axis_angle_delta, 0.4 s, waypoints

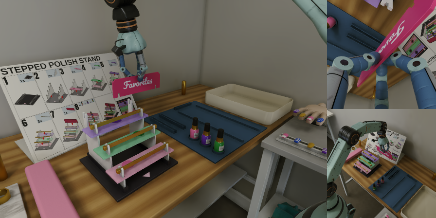R 561 92 217, 3 -19 -98, 98 18 0, 0, tips 0 -10 146, 6 4 144, -6 4 145. Base. Camera -47 385 393, 77 -50 -40, -54 -84 1

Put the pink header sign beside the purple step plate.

position: -3.5 9.3 2.3; rotation: -0.01 0.13 0.99 0.6; gripper: 0.2; thumb: 0.0 1.7 -1.0; index: -1.4 -1.0 -1.1; middle: 1.2 -1.4 -1.1
